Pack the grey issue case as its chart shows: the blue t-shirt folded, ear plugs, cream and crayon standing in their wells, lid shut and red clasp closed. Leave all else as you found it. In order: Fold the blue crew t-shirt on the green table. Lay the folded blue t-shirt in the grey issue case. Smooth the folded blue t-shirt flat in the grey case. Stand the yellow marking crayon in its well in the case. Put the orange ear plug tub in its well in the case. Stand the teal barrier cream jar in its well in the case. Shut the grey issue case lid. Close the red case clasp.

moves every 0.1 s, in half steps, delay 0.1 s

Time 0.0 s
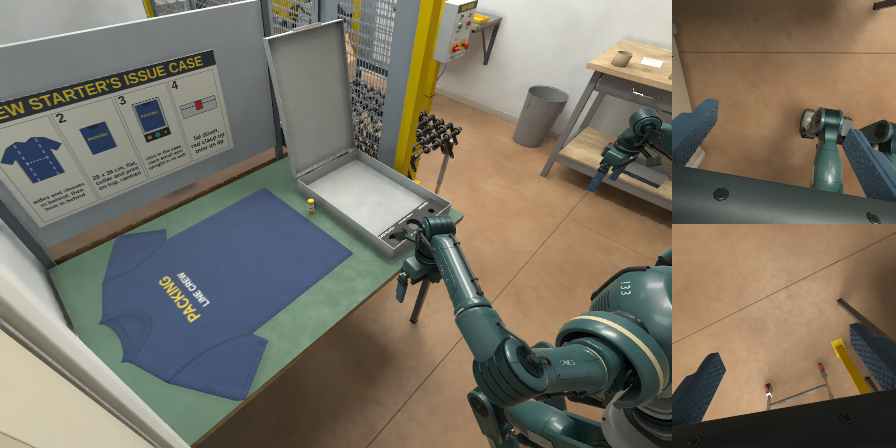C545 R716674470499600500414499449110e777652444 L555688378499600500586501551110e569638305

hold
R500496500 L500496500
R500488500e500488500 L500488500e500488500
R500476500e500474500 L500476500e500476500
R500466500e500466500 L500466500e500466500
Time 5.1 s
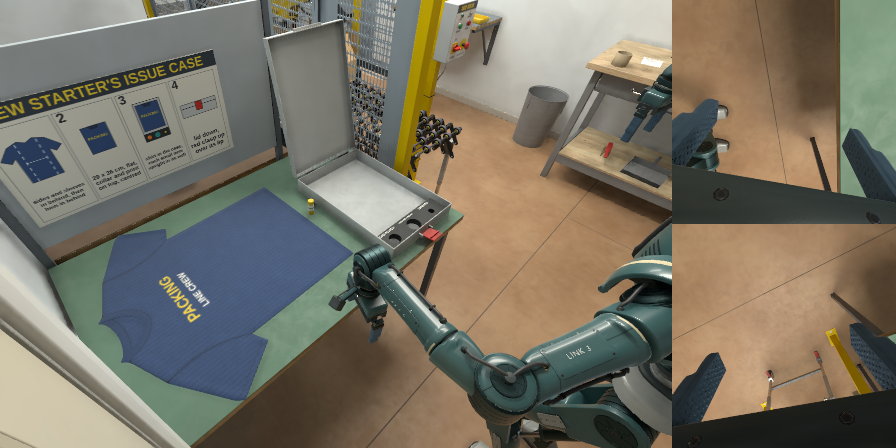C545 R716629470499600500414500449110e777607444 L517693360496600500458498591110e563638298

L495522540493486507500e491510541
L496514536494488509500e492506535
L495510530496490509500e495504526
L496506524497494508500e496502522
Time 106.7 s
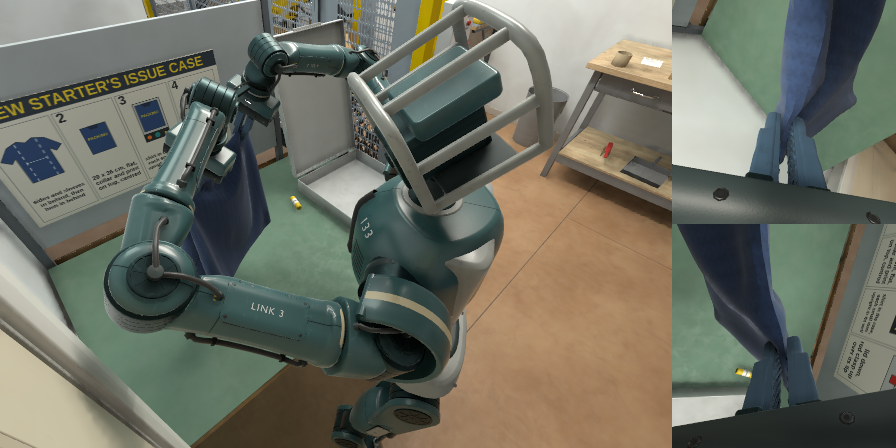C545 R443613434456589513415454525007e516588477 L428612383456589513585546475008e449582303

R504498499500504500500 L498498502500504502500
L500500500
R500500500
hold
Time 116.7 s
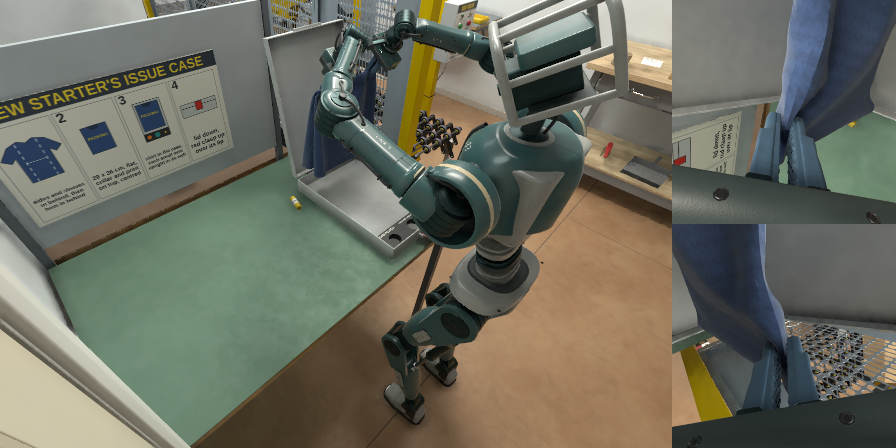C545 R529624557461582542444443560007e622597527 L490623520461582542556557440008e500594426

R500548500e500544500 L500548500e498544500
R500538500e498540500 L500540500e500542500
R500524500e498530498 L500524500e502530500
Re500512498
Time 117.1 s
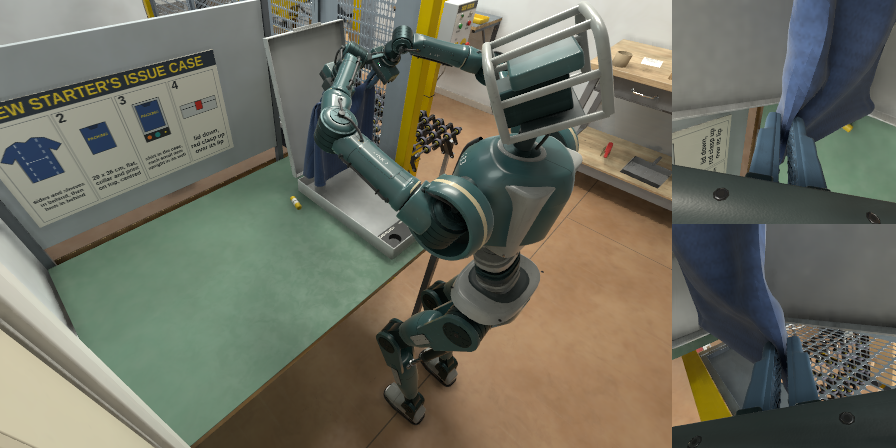C545 R529634557461582542444443560007e623606528 L490633520461582542556557440008e500604425

hold
hold
hold
hold
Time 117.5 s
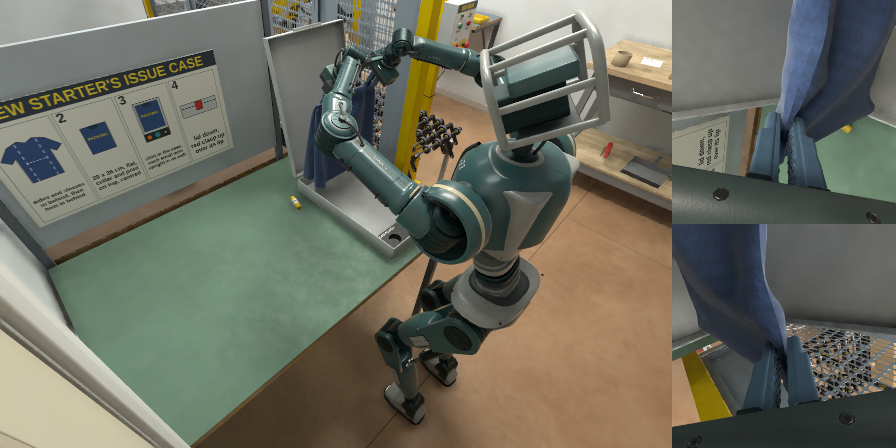C545 R529635557460582542444443560007e622608527 L490634520461582542556557440008e500605426

hold
hold
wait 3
R500504500 L498506498502498500500
R498512500 L498514498
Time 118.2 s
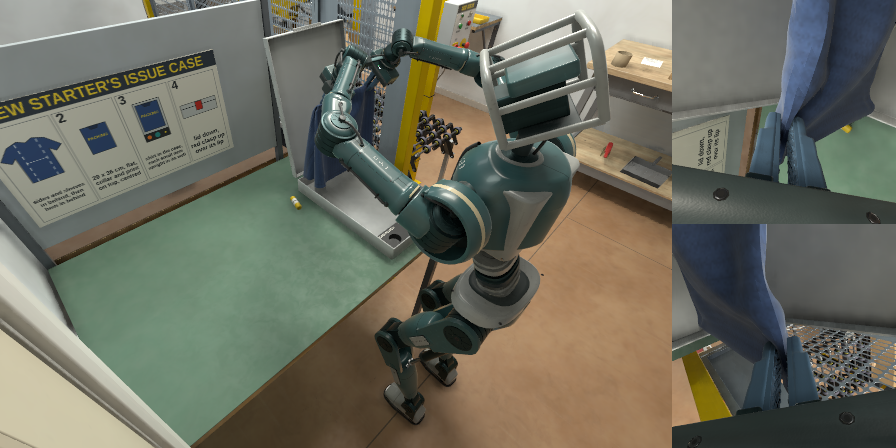C545 R529635557460582542444443560007e622608527 L490634520461582542556557440008e500605426

R496520501 L496520501
R495524503 L493524503
R495526505 L493526505
R493524507 L493524507
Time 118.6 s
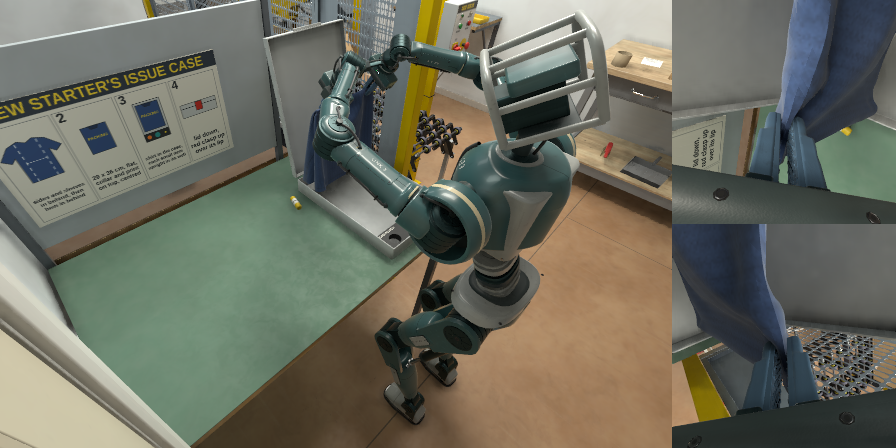C545 R528640557460582541444443560007e622610528 L489639521461582542556557441008e499607425

R490520510502502500500 L492522509
R488520512 L490520510
R488522512500500500500 L488520512
R490522512 L488520512
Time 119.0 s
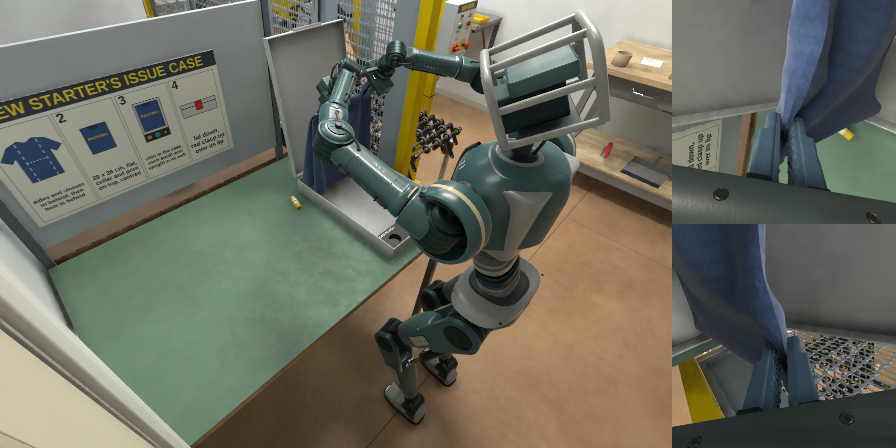C545 R526645560461582542444442560007e620612528 L487644523461582542556557441008e499610426

R492522511 L490522510
R493522507 L492522509
R493518505 L495518507
R495514503 L497514504
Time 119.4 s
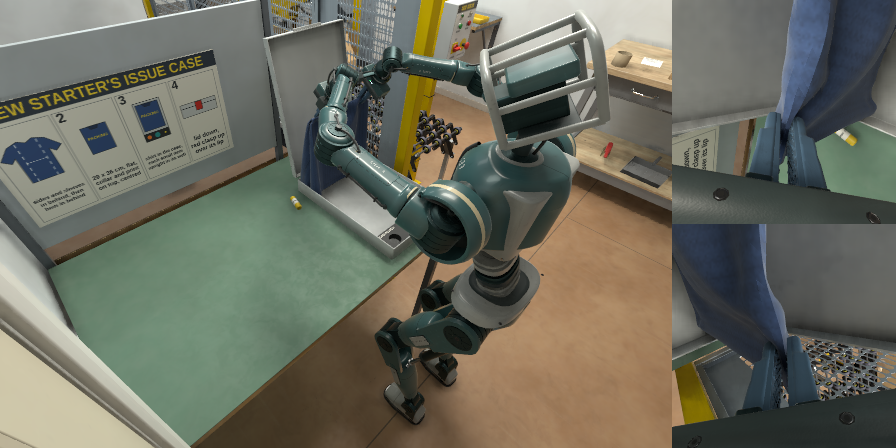C545 R524650562461582542444443560007e618615528 L485649525461582542557557441008e499613428

R503512496 L503512496
R510512492 L510512490
R515516486498500498500 L515516484498500500500
R520522481 L518522481
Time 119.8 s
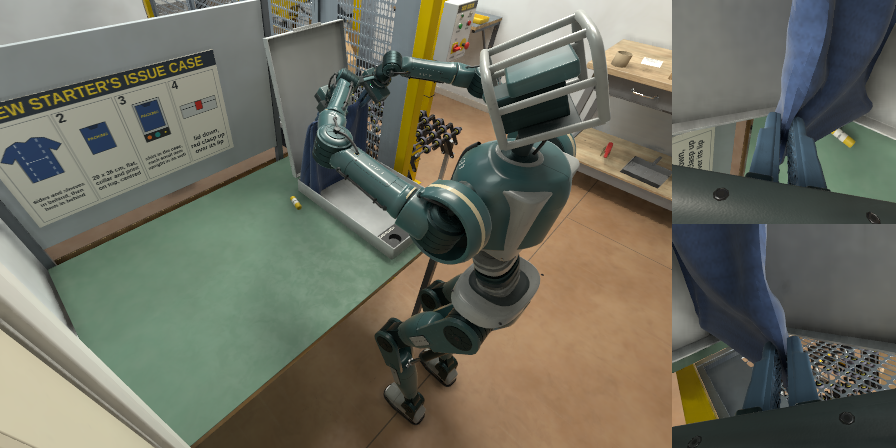C545 R525653561461582542444443560007e619616529 L486652524461582542556557441008e498615428

R520524479 L518526479498500498500e488500486
R520524479498500500500 L520524479498500498500
R520524479 L520522479
R520524481498500498500 L520526479498500498500
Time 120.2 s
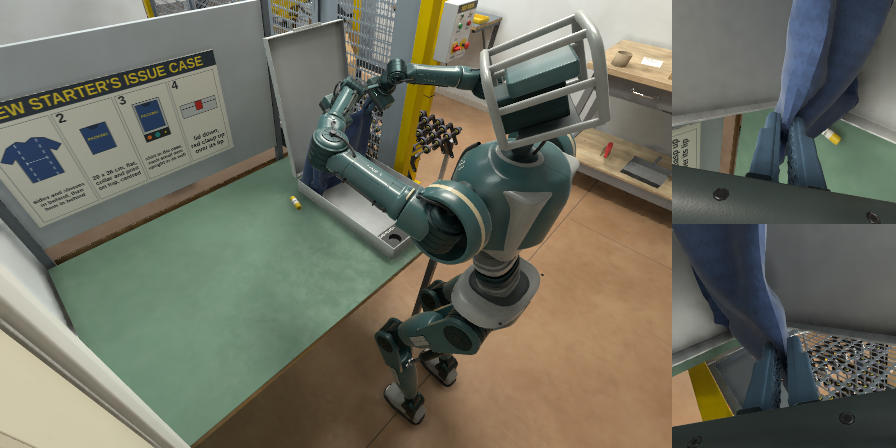C545 R529658556462583541443444560007e624617530 L490657519461583541557556440008e496615425

R518524481 L518526479
R518526481498502498500 L518526479498500498500
R520526481 L520526479
R520524481498500500500 L520524479498500500500
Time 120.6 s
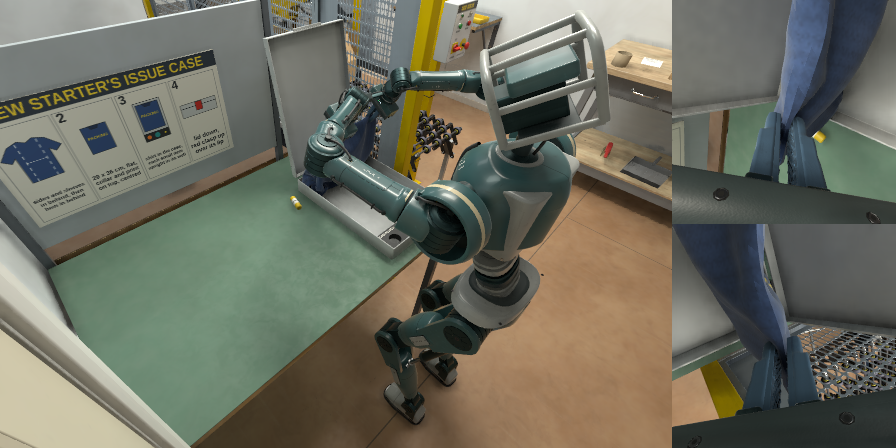C545 R533664552463584540443446561007e627619531 L494663515463584540558555440008e493617422

R520524479498500500500 L520524481496500499500
R518526479498500498500 L520526481
R518526481498500498500 L518526479498500498500
R520526481 L518526479
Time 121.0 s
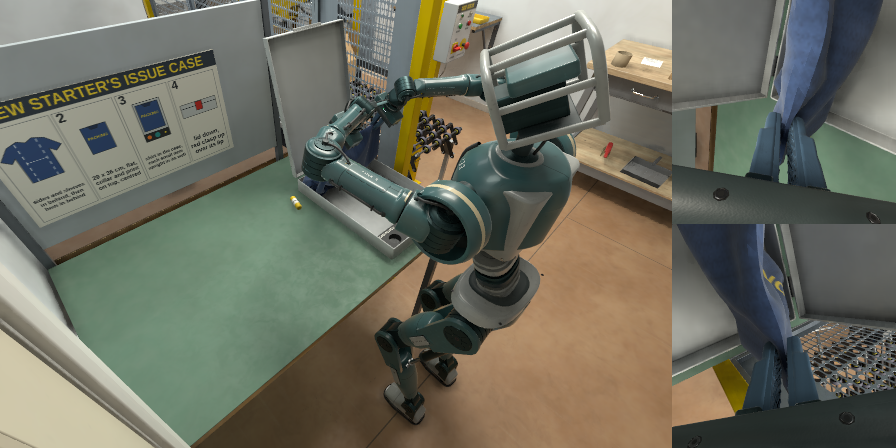C545 R538669547464585539442447562007e631621532 L499668511463585539558553439008e492619420

R520526481498500500500 L520526481
R517524483 L520524481498500500500
R510514490 L510514488e498500498
Le500492498
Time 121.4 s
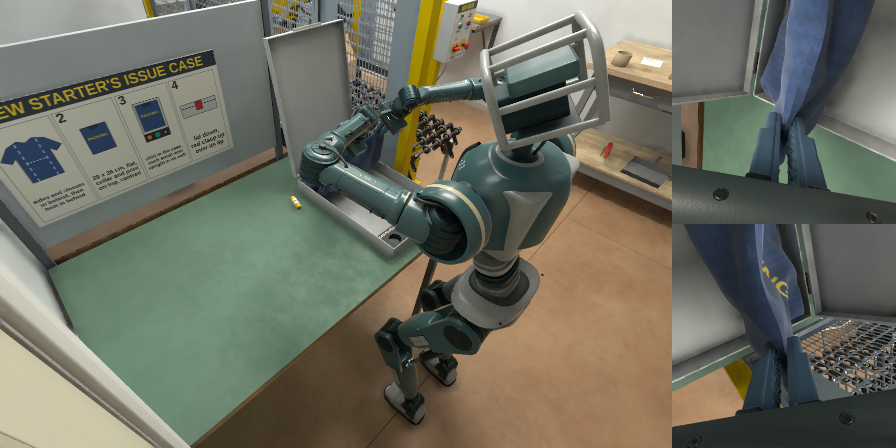C545 R542675543464585538442448562007e634623533 L503674506464585538559552438008e490621419

R500500498
hold
hold
hold
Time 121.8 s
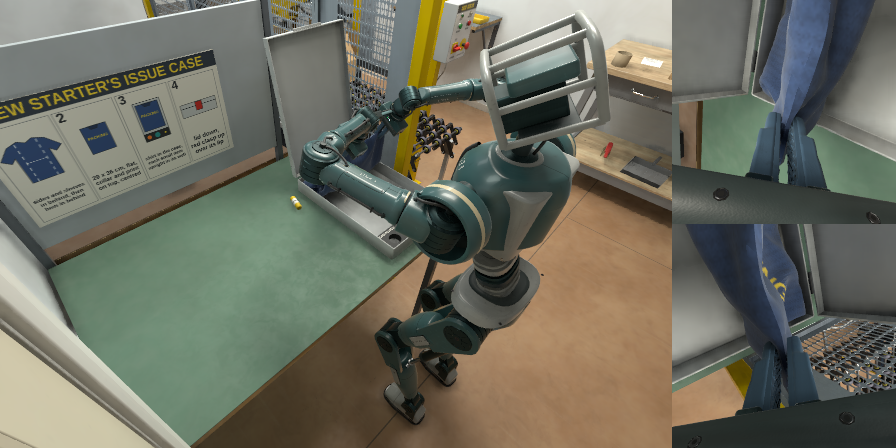C545 R542675543464585538442448562007e635624533 L503674506464585538559552438008e491620419

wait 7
R508510491498500498500 L510510492500502498500
R517520483 L519520483498502498500
R520524479 L520524479
R520524481498500500500 L520524479498500498500
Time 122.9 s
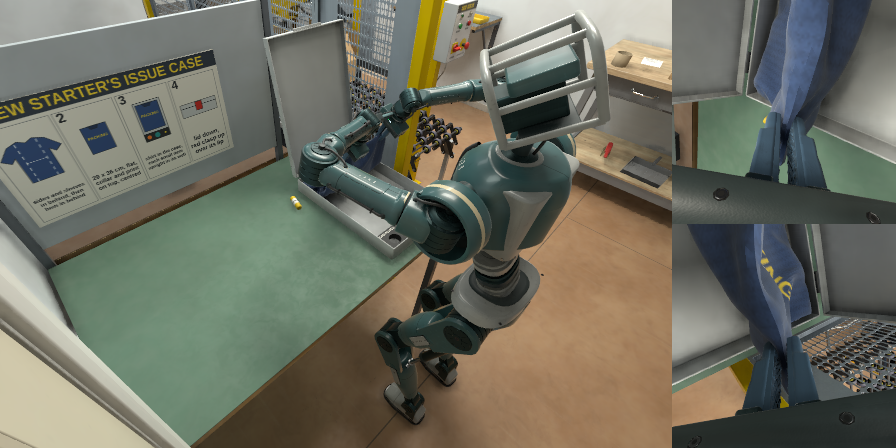C545 R543677541465586537441449562007e635624533 L505676504465586538559551438008e490621418

R520526481498500498500 L518526479
R520526481498500498500 L518526479
R520526479 L520524479498500500500
R518524479498500500500 L520524479
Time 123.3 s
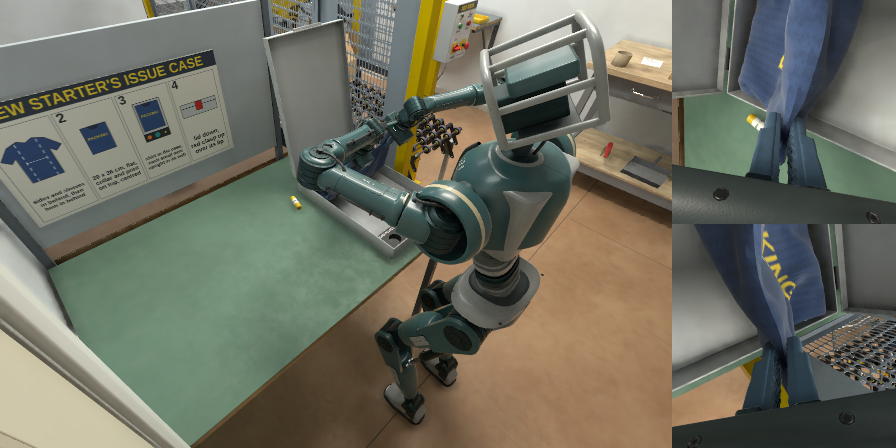C545 R548683537466587537440450563007e638627534 L509682500466586537559550437008e489623417

R518524481498500498500 L518526479498500498500
R520526481 L518526481498502498500
R520526479e506502499 L520524481498502498500
R520526479498500500500e508502499 L520524479496500499500e500506502
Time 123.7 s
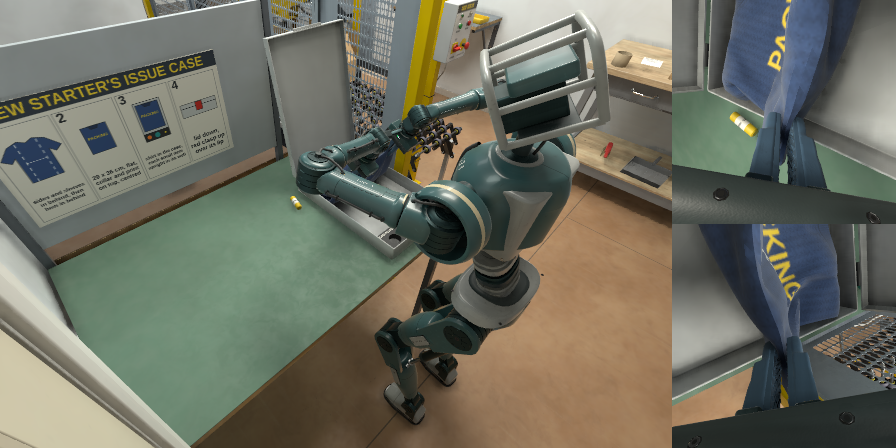C545 R552688532467587536440451563007e640629534 L513687495467587536560549437008e488626416

R518524481e510512502 L518526479
R518524481498500498500e506512499 L520526479498500498500
R520528481e508510501 L520526479
R520526479496500497500 L518524479498500498500
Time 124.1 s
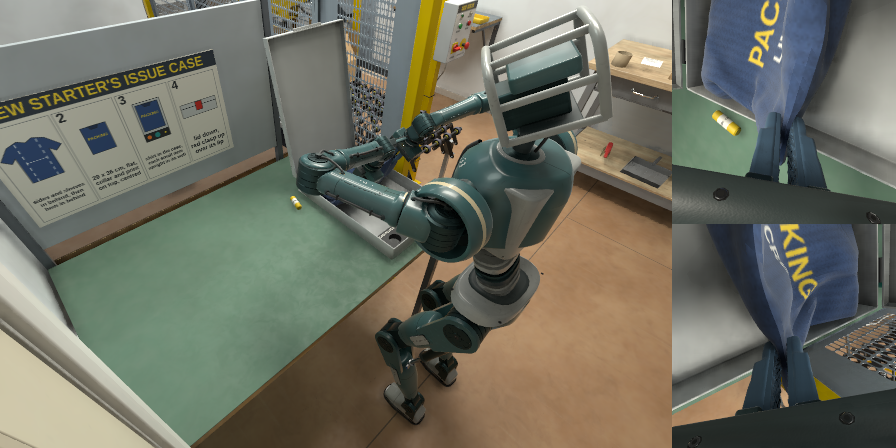C545 R556694528467588535439452564007e642630534 L518693491468588535560547436008e488628416

R520522479 L520522481
R520528479 L522528480498500500500
R518524481498502498500 L520524479498500498500
R520524479 L520524479498500498500
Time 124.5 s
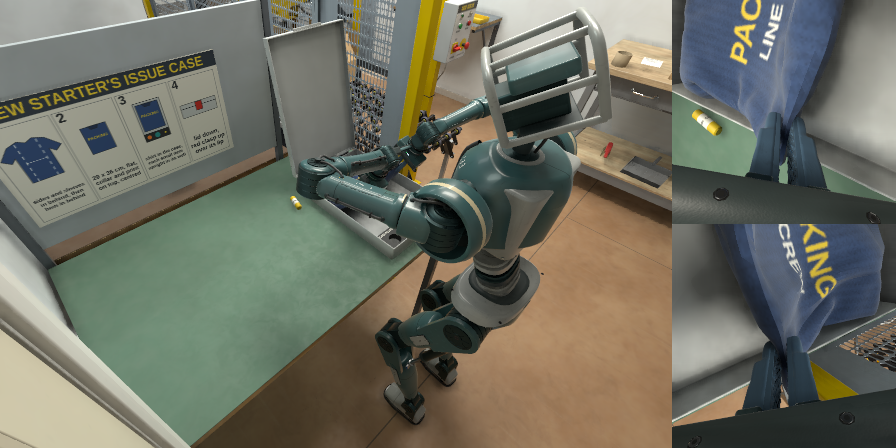C545 R561699523468589533439454564007e644633534 L522699487469589534561546435008e488631417

R520524479498500498500 L518524479498500498500
R520524479 L520524477
R520524479498500500500 L520522477498500500500
R520524479 L520522477496500499500
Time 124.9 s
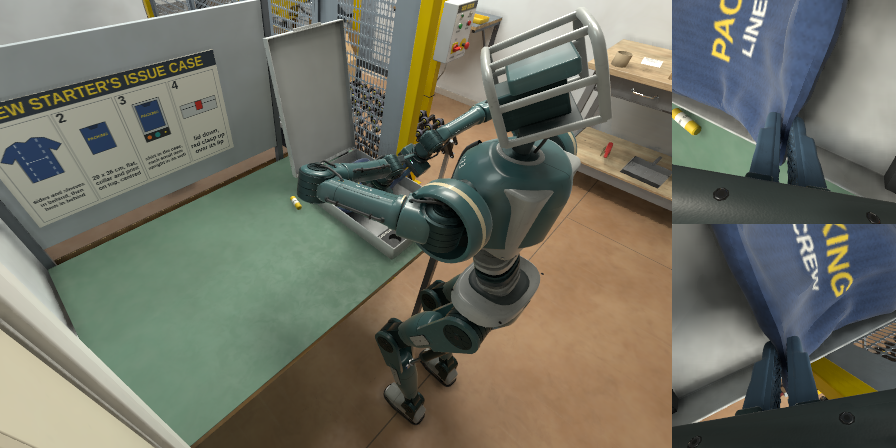C545 R565705518470590533438456565007e645636534 L526704482470589533561545435008e488635417

R520524479498500498500 L520524479496500497500
R520522477496500497500 L520522479
R520522477496500497500 L522522478498500498500
R522522478 L522522478
